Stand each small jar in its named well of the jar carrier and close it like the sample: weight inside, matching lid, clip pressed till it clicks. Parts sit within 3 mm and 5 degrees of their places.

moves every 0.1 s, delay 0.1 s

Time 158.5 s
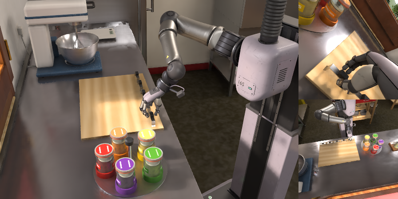C533 R503685509500600500402500480021t513522604i520556605m505556605r492534556e524618587

Ri500496500m500496500
Rt500504500i500496500m500495500
Rt500504500i500496500
Rt500499500i500495500m501500500
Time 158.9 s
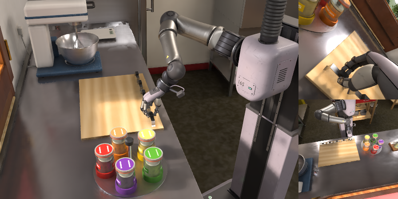C533 R503685509500600500402500480012t513527605i520552605m505552605r492534556e524618587

Rt500503499i500499500m500499499
Rt500509497i500498499m500497498r500500498
Rt501514496i499496498m499494498
Rt501514496i499495498r500500497
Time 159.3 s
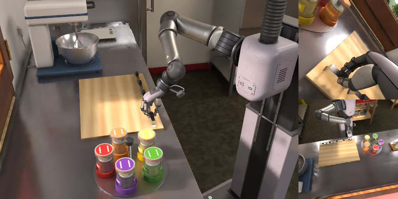C533 R503685509500600500402500480011t513527605i520550606m505551605r492534556e524618587

R501497499i499494498m500493498
R500483496r500500498
R499467491r500500498
R496455480r500500498e497481488
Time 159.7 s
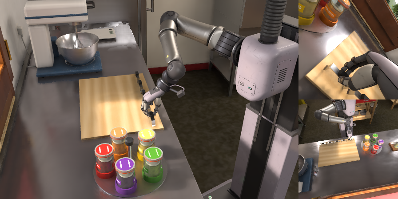C533 R503683509500600500402500480009t513528604i520551605m506551606r492534553e524617587

R493451469e492473475
R490454456m499493497r500500498e487470461
R488459448e486469452
R487466443e487473446
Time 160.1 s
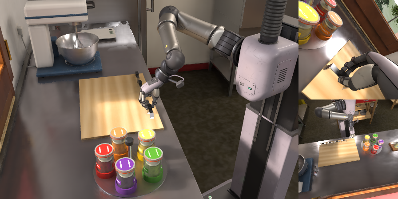C533 R501668501500600500402500480009t513528604i520550605m506550606r492534550e522609580

R486470440r500501498e490477443
R486474439e493482441
R486477437e495487440
R486480437
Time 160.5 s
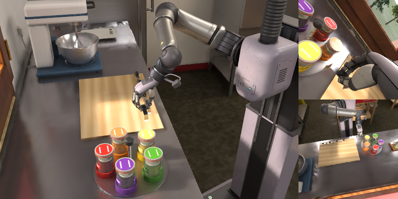C533 R496658481500600501402500480009t513528604i520550605m506550606r492535548e518601561

R486482436r500501499
R486484436
R485486435500499501500
R485490435e511511435
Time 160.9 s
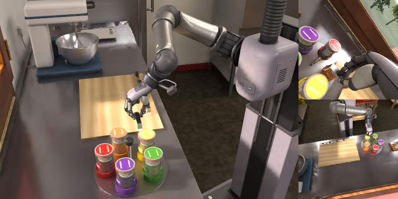C533 R491652460501600501402501480009t513528604i520550605m506550606r492535547e519598540

R485495435
R485504437
R485514441
R489525455
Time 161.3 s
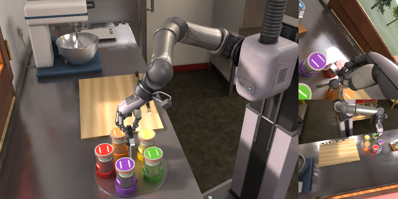C533 R486650438501600501402501480009t513528604i520550605m506550606r492536547e524603518

R493531471
R496524486
R498513495
hold
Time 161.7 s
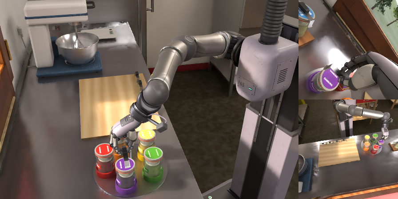C533 R483658426501600501402501479009t513528604i520550605m506550606r492536547e530612503

hold
hold
R501502500
R502506500
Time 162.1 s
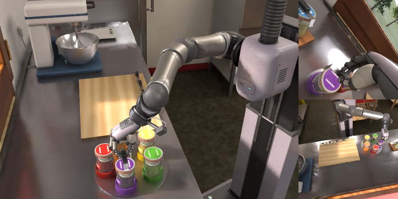C533 R483660425500600501402500479009t513528604i520550605m506550606r492536547e530613502

R502513501
R502518501
R501519501
R501516500t501509497i499495498m499495497
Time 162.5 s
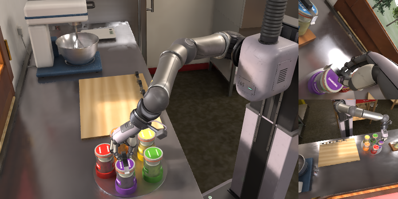C533 R483663425500600500402500479009t513528604i520550605m506550606r492536547e530614503

R501510500t500503499i500498499m500498499
Rt500499500i500501500m500501500
Rt500498500i500503500m500503500
Rt500497500i500504500m500504500
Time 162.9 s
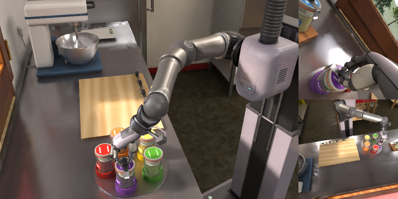C533 R483668425500600500402500479011t513527605i520551605m505551605r492536547e530616502

Rt500498500
R501498500i500501500r500499502e499503501
R501490500r500499504
R502484500r500498505
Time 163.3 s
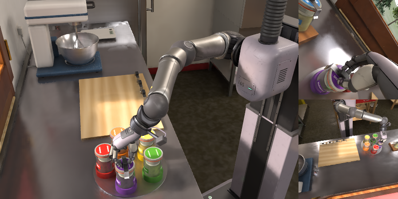C533 R483668425500600501402500479017t513525605i520554605m505554605r492535547e529616502

R508484501r500499505
R515490502r500500504
R514500502r500500503
R508508501
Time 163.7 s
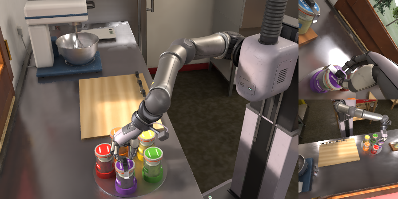C533 R485664425500600500402500479017t513524605i520554605m505555605r492534553e529614504

R503513500r500500501
R501516499
R501516499i500501501
hold
